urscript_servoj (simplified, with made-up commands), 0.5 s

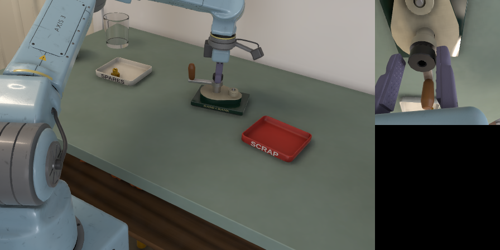R joints -31 65 -72 84 35 92 173, 645 -47 81, 0 0 -100, -91 -41 0, 38. Torso joints 491. Base. Camera -187 -410 527, 73 39 -55, 50 -86 6
servoj([-0.5380, 1.1310, -1.2635, 1.4684, 0.6151, 1.5981, 3.0139])
rq_move(120)
set_torso([0.491])
set_base([0.000, 0.000, 0.0000])

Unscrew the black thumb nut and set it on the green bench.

servoj([-0.5335, 1.1364, -1.2612, 1.4510, 0.6036, 1.6089, 3.0221])
rq_move(255)
